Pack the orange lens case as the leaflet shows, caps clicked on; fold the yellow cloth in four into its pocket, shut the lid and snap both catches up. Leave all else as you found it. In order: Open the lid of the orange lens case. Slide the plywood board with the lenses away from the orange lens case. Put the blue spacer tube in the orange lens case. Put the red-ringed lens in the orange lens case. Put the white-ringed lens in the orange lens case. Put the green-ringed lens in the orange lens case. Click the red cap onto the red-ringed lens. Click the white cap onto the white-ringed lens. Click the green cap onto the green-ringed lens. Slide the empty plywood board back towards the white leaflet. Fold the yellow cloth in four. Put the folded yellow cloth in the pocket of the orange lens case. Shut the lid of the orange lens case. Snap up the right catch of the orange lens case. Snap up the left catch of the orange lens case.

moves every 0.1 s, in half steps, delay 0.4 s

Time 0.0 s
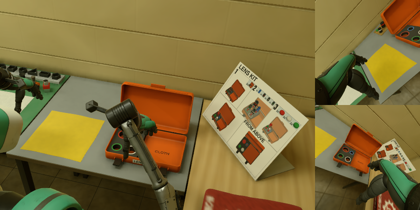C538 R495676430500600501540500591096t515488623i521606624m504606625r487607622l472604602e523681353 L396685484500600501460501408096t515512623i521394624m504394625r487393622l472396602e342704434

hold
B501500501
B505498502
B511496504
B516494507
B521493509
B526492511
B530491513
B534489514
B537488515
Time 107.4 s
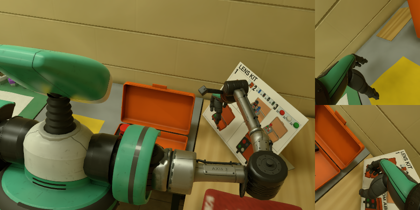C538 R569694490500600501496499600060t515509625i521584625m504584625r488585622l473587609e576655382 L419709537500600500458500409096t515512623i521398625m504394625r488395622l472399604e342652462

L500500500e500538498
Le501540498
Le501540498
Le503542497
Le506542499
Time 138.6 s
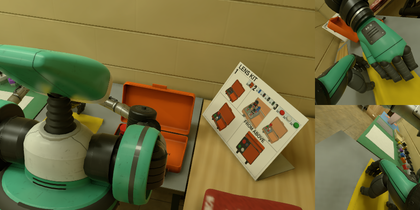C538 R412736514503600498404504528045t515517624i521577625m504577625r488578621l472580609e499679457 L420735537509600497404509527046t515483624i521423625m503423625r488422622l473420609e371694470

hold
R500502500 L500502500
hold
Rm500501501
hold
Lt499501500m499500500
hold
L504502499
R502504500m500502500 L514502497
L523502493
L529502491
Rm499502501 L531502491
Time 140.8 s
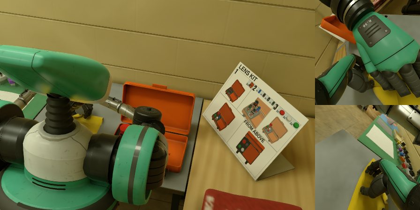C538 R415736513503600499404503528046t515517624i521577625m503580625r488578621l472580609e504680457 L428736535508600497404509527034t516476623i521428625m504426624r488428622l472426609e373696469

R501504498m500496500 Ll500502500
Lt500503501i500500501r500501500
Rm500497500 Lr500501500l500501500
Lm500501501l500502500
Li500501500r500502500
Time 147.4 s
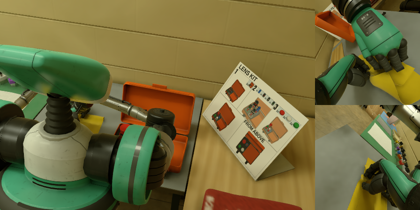C538 R423736511504600506404503528016t515531624i521562625m504564625r488558622l472559609e514680456 L428736535500600500404500528000t515451619i522441626m504451622r488449622l472447609e373696470

Rt500505500i500494500m500496500r500495500l501495500 Li498525489r500501500
Rt500505500i500494500m500496501r500495500 L500498500
Rt500506500i500493499m500496500 Lt505477486m500506498r500501500l500501500
Rt500507499i500494498m500495500 L500498500
Rt500508499m500494499 Li497526488m500507497
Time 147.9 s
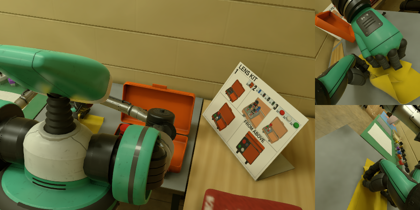C538 R423736511504600506404503528004t515537625i521555626m504558625r488551622l472552609e514680456 L428736535500600500404500528000t515448619i523442626m505450622r488450622l472449609e373696470

Rt500504498i499498499m500494499 Lr500501500
Rm500494499 Lt505476485
Rt502518494i499494498m500496498
Rt505533486i498486494m501494496
Rt507545475i497480489m501490493
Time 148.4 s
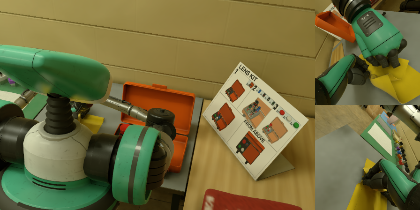C538 R424736511504600506404503528000t514540626i521546624m504552626r488547622l473549609e514680456 L428735535500600500404501528000t515448619i522441627m504451623r488451622l472450609e373695470

Rt507543476
hold
Rt509539477i497482490
Rm504487494
hold
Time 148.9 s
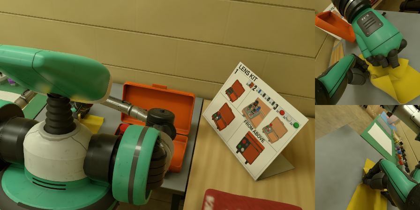C538 R424736511504600506404503528000t512543624i521545624m502552626r488546622l473549609e514680456 L428735535500600500404500528000t515448619i522441627m504451623r488452622l472450609e373695470

Rt509535479
Rm504486493
hold
hold
hold
R500472500496498501500 L502470500500498502500
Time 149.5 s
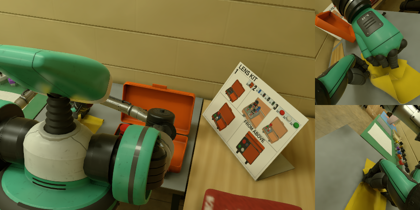C538 R423736511504600506404503528000t512548623i521544623m501554626r488546622l473549609e514680456 L428735535500600500404501528000t515448619i522441627m504451623r488452622l472450609e373695470

R499440502494498501500 L502442500501498504500
R499420502494498501500 L502424500501496504500
R498420500494496501500 L503424497501496504500
R499418502494496501500e496458511 L503420497501496504500
R502418501494496499500 L507422494501498504500
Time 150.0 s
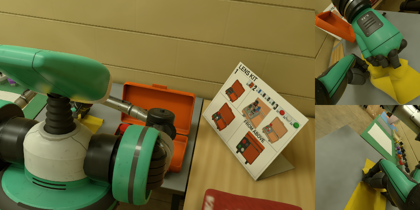C538 R423733511504600504404503528000t513549623i521545624m504556627r488546622l473549609e514678457 L428732535500600500404500527000t515448619i522441627m504451623r488452622l472450609e373694470

R516422488 L517424484500498502500
R530428470498500500500 L530428470
R549438454 L549438454
R560448441 L562450440
R567458435 L568458432
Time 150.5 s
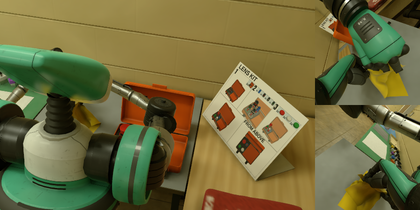C538 R423712511503600500403503524000t513549623i521545624m504557628r488546622l473549609e515669459 L429712534496600501403496525000t515448619i522441627m504451623r488452622l472450609e372688473

R567460435e579486469 L566460433
R562466440e569484469 L560464441
R552470449 L550468451
R530484470 L530482470
R512494489
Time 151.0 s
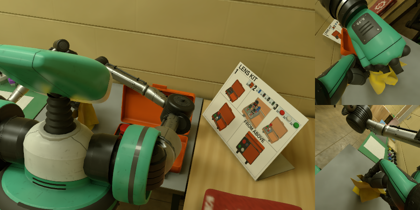C538 R436698499503600500403503525000t513549623i521545624m504557628r488546622l473549609e530666455 L442698522496600502403496524000t515448619i522441627m504451623r488452622l472450609e375689474

hold
L498500500
hold
hold
hold
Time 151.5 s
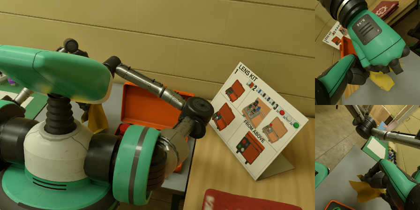C538 R446692489503600500403503525000t513549623i521545624m504557628r488546622l473549609e542664450 L452692512496600501403496524000t515448619i522441627m504451623r488452622l472450609e379689475

hold
hold
hold
hold
hold
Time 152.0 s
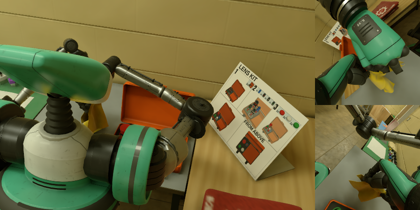C538 R446692489503600499403503525000t513549623i521545624m504557628r488546622l473549609e542664450 L452692512496600501403496524000t515448619i522441627m504451623r488452622l472450609e379689475

hold
hold
hold
hold
hold
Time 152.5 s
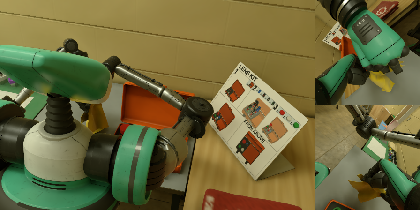C538 R446692489503600499403503525000t513549623i521545624m504557628r488546622l473549609e542664450 L452692512496600501403496524000t515448619i522441627m504451623r488452622l472450609e379689475

hold
hold
hold
hold
hold
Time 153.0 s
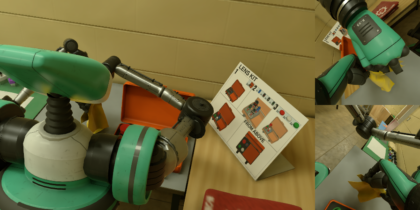C538 R446692489503600499403503525000t513549623i521545624m504557628r488546622l473549609e542664450 L452692512496600501403496524000t515448619i522441627m504451623r488452622l472450609e379689475

hold
hold
R470492493 L470492493e460484497
R437484484 L437486486e431480487
R411480480 L411480480e421484478
R406480477 L404480477e413478471
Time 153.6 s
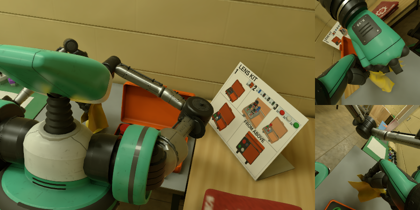C538 R446692489503600499403503525000t513549623i521545624m504557628r488546622l473549609e542664450 L452692512496600501403496524000t515448619i522441627m504451623r488452622l472450609e379689475

R408486475 L406484477e414476465
R412492476 L412492476
R424508483 L424510481
R439528494 L437528492
R468546514 L466544514
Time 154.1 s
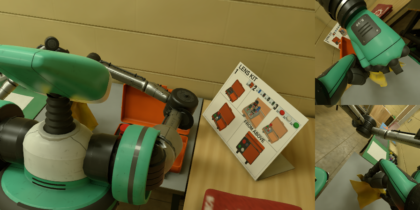C538 R426688484503600499403504524000t513549623i521545624m504557628r488546622l473549609e526660457 L432688507496600502403496524000t515448619i522441627m504451623r488452622l472450609e358684469

R495552532 L494552534
R513556544 L511556545
R515554548 L515554546
R513552548 L513552546
R511550547e498518499 L511550547
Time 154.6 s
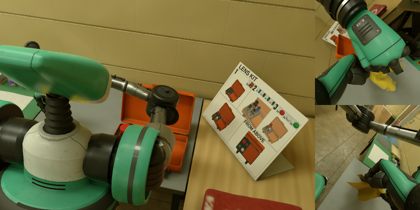C538 R413696485504600499403504525000t513549623i521545624m504557628r488546622l473549609e515662460 L419696508497600501403496524000t515448619i522441627m504451623r488452622l472450609e349685461

R511548545 L513548546
R513548546 L513548546
R513546546 L513546546
R513546544 L513546544
R510544541 L510544543
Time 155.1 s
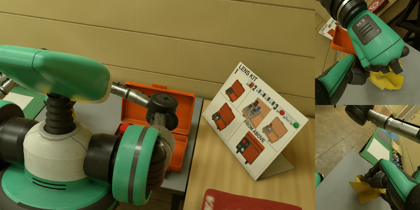C538 R416710497503600499403503525000t513549623i521545624m504557628r488546622l473549609e515669459 L422710520496600500403496525000t515448619i522441627m504451623r488452622l472450609e357689465

R512544540 L510544541
R509542539 L511542538
R511542538500500500500e480502501 L511540537
R510538535e480494503 L508538535
R508534533e480498501 L508534533
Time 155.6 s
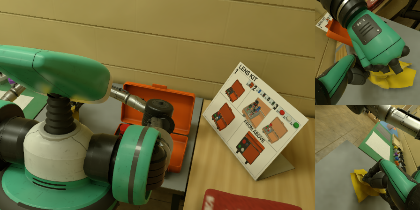C538 R419721508503600499403503525000t513549623i521545624m504557628r488546622l473549609e512673459 L425721531496600500403496525000t515448619i522441627m504451623r488452622l472450609e364690469

R507534529 L509534529
R506528527 L508528527
R506516517 L504516518
hold
hold
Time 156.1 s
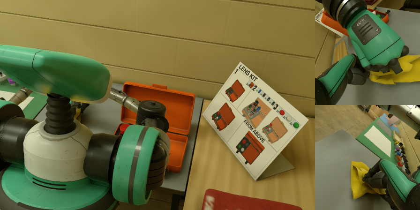C538 R421731517503600498403504525000t513549623i521545624m504557628r488546622l473549609e506675459 L427731540496600500403496525000t515448619i522441627m504451623r488452622l472450609e373690473

L500502498
R500502500
hold
hold
hold
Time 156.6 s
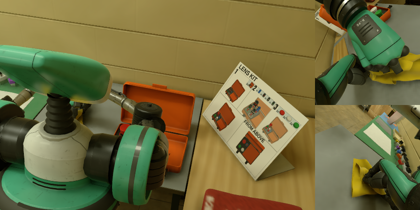C538 R422734520503600499403503525000t513549623i521545624m504557628r488546622l473549609e503676458 L428734543496600501403496524000t515448619i522441627m504451623r488452622l472450609e378689475

Lt505479487i497525489m501505497r500499500l500499500
Lt503494496i498513494m500495500r499491501l498493501
Lt501520504i499493499m500485502r499477501l498480501
Lt500534506i499484499m500473503r499474500l500474500
Lt500539506i498481499m500476503r501482499
Lt500525502m500485501r501490499l502489499
Lt500509500i500495500m500495500l501495499
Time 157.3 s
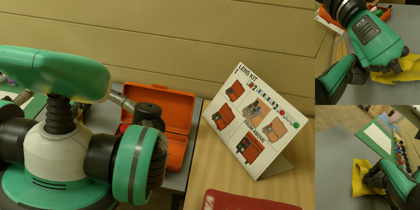C538 R422735520503600499403503525000t513549623i521545624m504557628r488546622l473549609e503676458 L428735543496600501403496524000t515448619i522441626m504449622r487447622l471446610e378689475

L500498500t500501500
Lt500498500r500499500
hold
hold
hold
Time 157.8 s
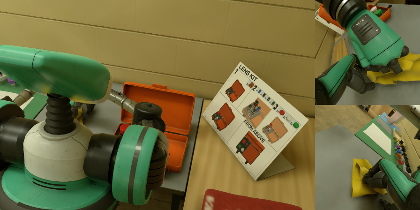C538 R422735520503600499403503525000t513549623i521545624m504557628r488546622l473549609e503676458 L428735543496600501403496524048t515485625i521422625m504423625r487423622l472420609e378689475

hold
L500494500
L498486500
L494470501
R504490499500502500500 L483460506500498500500
R516464496500510500500 L458456514500494498500
R529438493500518500500 L435458521499488496500
R537422491500522500500 L425458522495482495500
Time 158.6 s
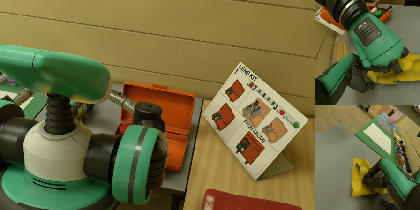C538 R422735520503600499403503525000t513549623i521545624m504557628r488546622l473549609e503676458 L428733543496600501403496525046t515484624i521423626m504423625r487422622l472420609e377689475

R537422493500526500500e560456500 L428460517491478496500
R528436496500530500500e545456500 L447470510485474497500
R520452499500534500500 L466478504481472498500
R515464501498538500500 L475484500477470499500
R513466503498540499500m500482490 L475484498477470499500
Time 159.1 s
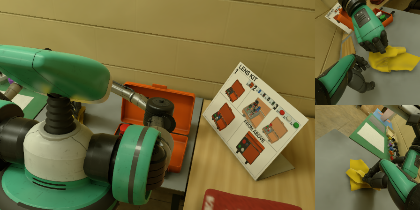C538 R428722519503600499407503537000t513549623i521544624m504557628r488546622l473549609e513672459 L414722547499600499401499515046t515484624i521423626m504423625r487422622l472420609e372685475

R511466504500540498500t508530481 L477484497477470497500
R511466502500538500500 L478482495477470497500
R513466503500538500500m504484492 L482484492477470497500
R513466503500540500500 L488484491479470497500r500499500
R511466504500540498500e498466500 L491486488481470496500e472504486
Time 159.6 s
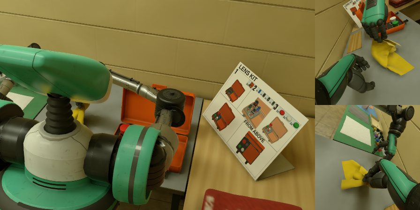C538 R433710519502600497424504565000t511552621i521543623m502557628r487547622l473549609e521663458 L406716547504598481401502489046t515484624i521423626m504423625r487422622l472420609e369681476

R511466504500538498500 L493488487482468494500t500501500m500499500
R511466504500538498500 L496488484486468491500
R511466504500540500500 L502490481487466489500i500499500l500499500
R511464504500540500500 L507488478489466488500
R511466504500538500500 L509490477489466488500r500499500
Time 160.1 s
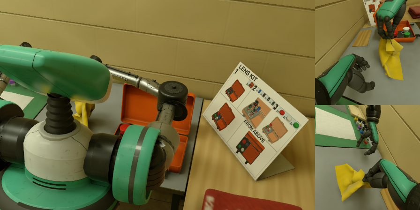C538 R436701520501600497451504587000t511554621i521543623m500555627r487547622l473549609e523655458 L402712544515592465408501462046t515484624i521423626m504423625r487422622l472420609e365681474

R511466504500538498500 L511490477487466489500
R513466503500538498500 L513490476487466487500t500501500m500499500
R511464504501538498500e478472501 L512490474489466486500
R511470502502534500500e480472501 L512490474489466488500i500499500l501499500
R506482501500520500500 L512490474487466489500
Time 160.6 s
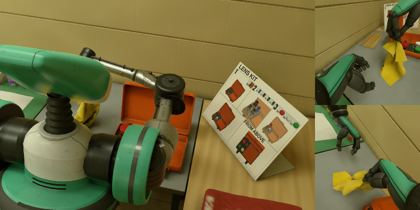C538 R439693521500600496485504599000t511554621i521543623m500555627r488547622l473549609e520649459 L404709539536586463424503435048t515484624i521422626m504422625r487421622l472419609e355687464

L514490474487468489500
L515490476487468489500
L513492478489470488500
L507494486
hold
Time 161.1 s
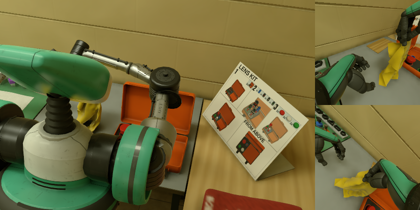C538 R442686522499600496511504599000t511554621i521543623m500555627r488547622l473549609e516643459 L409706532557576469450502413049t515485624i521421626m504421625r487421622l473418609e343691449

L500500500500500500500
hold
hold
hold
hold
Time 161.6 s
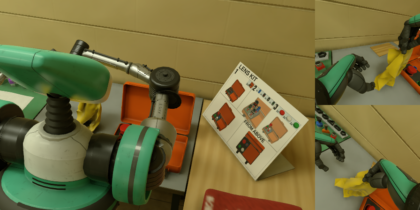C538 R442686522499600496511504599000t511554621i521543623m500555627r488547622l473549609e516643459 L411705530565571473462500408049t515485624i521421626m504421625r487421622l473418609e339690444

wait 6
R497472503 L496522499496504493500t500498500i500501500m500501500r500501500l500502500
R495442505 L493546497493508487500t500494500i500503500m500502500
R492424508 L491558496492508483500t500499500i500502500
R492420508 L491550496494508485500r500501500
R492418508e471454492 L495530497
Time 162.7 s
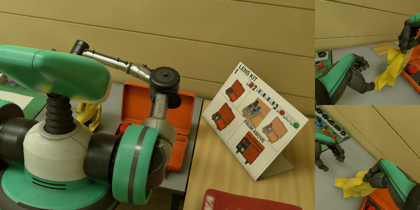C538 R442686522499600496511504599000t511554621i521543623m500555627r488547622l473549609e515643459 L411705530565571473462500408049t515485624i521421626m504421625r487421622l473418609e340691444

R492418508e470440485
R494426508e469434481 L500500500500500500500
R495436505e472450484
R497460505
hold
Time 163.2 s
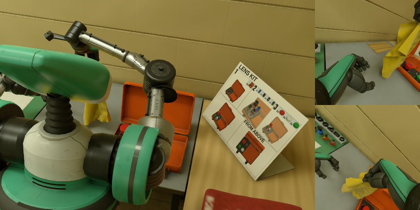C538 R440668524499600496511504599000t511554621i521543623m500555627r488547622l473549609e510635458 L409716529571562465456500410046t515483624i521423626m504423625r487422622l473420609e343697443

hold
hold
hold
L500498498
hold
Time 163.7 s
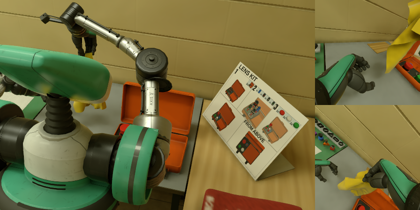C538 R439655525499600496510504599000t511554621i521543623m500555627r488547622l473549609e505626454 L409716529571562465456500410046t515484624i521423626m504423625r487422622l473420609e343697443

hold
hold
hold
hold
hold
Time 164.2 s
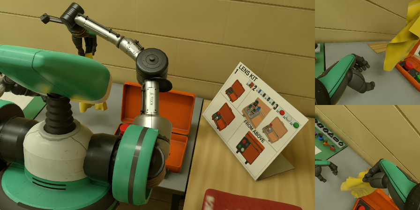C538 R439655525499600496510504599000t511554621i521543623m500555627r488547622l473549609e505626454 L409716529571562465456500410046t515484624i521423626m504423625r487422622l473420609e343697443

hold
hold
hold
hold
hold
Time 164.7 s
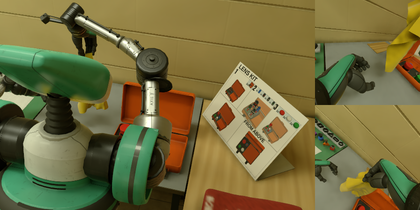C538 R439655525499600496510504599000t511554621i521543623m500555627r488547622l473549609e505626455 L409716529571562465456500410046t515484624i521423626m504423625r487422622l473420609e343697443

hold
hold
hold
hold
hold
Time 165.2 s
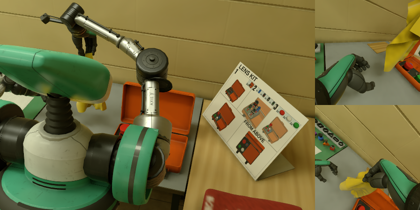C538 R439655525499600496511504599000t511554621i521543623m500555627r488547622l473549609e505626455 L409716529571562465456500410046t515484624i521423626m504423625r487422622l473420609e343697443

hold
hold
hold
hold
hold
hold
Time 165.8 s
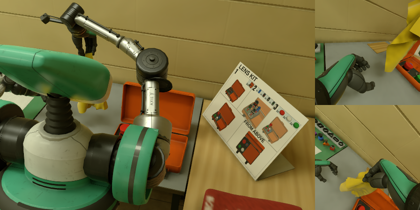C538 R439655525499600496510504599000t511554621i521543623m500555627r488547622l473549609e505626454 L409716529571562465456500410046t515484624i521423626m504423625r487422622l473420609e343697443

L534492486t500502500i500498500m500498500r500498500l500498500e496496499
L567484472t500503500i500497500m500497500r500497500
L585486461t500504500i500496500m500496500r500496500l500497500
R501498498 L583492462
L568508467l500498500
L546518477
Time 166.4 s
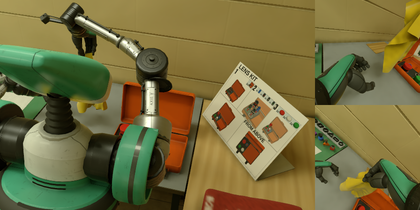C538 R438656525499600496510504599000t511554621i521543623m500555627r488547622l473549609e505626455 L414715527571562465456500410048t515485624i521422626m504422625r487421622l473419609e343697443

L524516488
L509506496
hold
hold
hold
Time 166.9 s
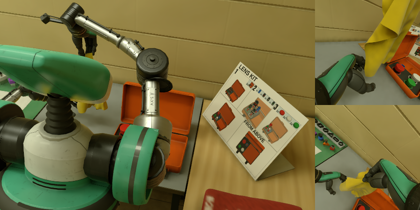C538 R439655525499600496510504599000t511554621i521543623m500555627r488547622l473549609e505626454 L431717519570562465456500410054t515488624i521419626m504419625r487418622l473416609e344700441

hold
L498488500t500496500i500503500m500504500r500503500l500503500
L496480501t500495500i500505500m500505500r500505500l500505500
L496482501t500495500m500505500r500505500l500505500
Lt500496500i500505500m500505500r500505500l500505500
Lt500496500i500505500m500505500r500505500l500505500
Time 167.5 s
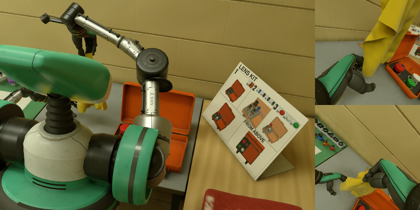C538 R439655525499600496510504599000t511554621i521543623m500555627r488547622l473549609e505626454 L431716519571562465456500410053t515487624i521419626m504419625r487419622l473417609e344700442

Lt500496500i500506500m500505500r500505500l500505500
Lt500496500i500506500m500505500r500505500l500505500
Lt500496500i500506500m500505500r500505500l500505500
Lt500495500i500506500m500505500r500505500l500505500
Lt500495500i500506500m500505500r500505500l500505500
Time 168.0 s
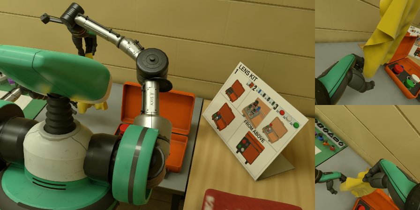C538 R439655525499600496510504599000t511554621i521543623m500555627r488547622l473549609e505626454 L431714519570562465456500410039t515481625i521427626m504427625r487426622l473424609e344699442

Lt500495500i500506500m500505500r500505500l500505500
Lt500495500i500506500m500505500r500505500l500505500
Lt500495500i500506500m500505500r500505500l500505500
Lt500495500i500506500m500506500r500506500l500505500
Lt500495500i500506500m500506500r500506500l500505500
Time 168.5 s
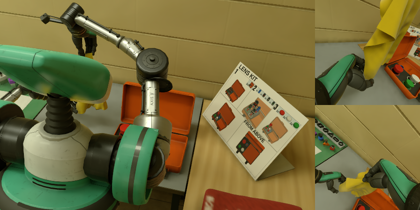C538 R439655525499600496510504599000t511554621i521543623m500555627r488547622l473549609e505626454 L431714519571562465456500410023t515474625i521437626m504435626r487435622l472433609e344699442

Lt500495500i500506500m500506500r500506500l500505500
Lt500495500i500507500m500506500r500506500l500505500
Lt500494500i500507499m500506500r500506500l500505500
Lt500494499i500506498m500506499r500506500l500505500
Lt500494500m500506500r500506500l500505500
